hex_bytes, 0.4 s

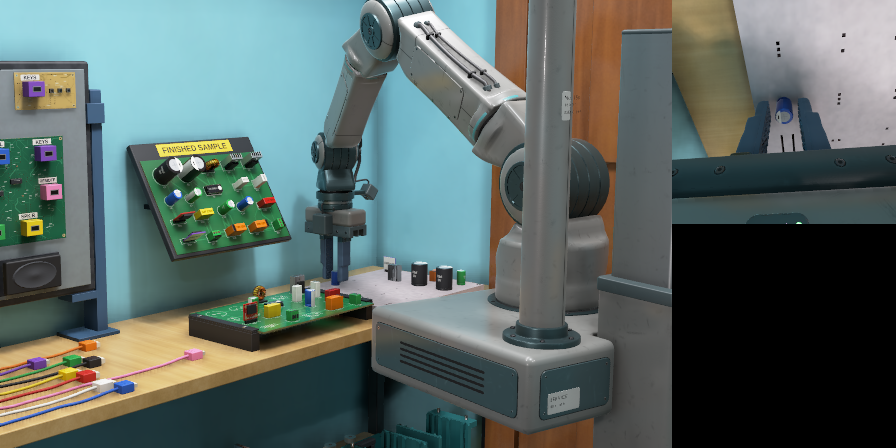R 0 385 1902, 1 100 0, 74 -1 -67, 26. Base. Camera 407, 0 15 99, 100 0 0

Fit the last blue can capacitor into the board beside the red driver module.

8017FE7AC800800800FF8800800800
